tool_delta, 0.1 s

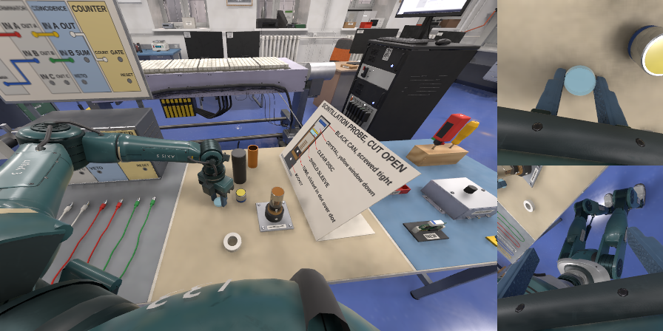R 355 224 63, -51 85 15, 76 52 -38, 110. L -106 483 366, -1 100 0, 84 1 -54, 36. Base. Head 18 41. Camera 498, 0 66 75, 100 0 0

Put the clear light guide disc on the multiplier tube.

R500500500 L502506480500500502491 B500500500
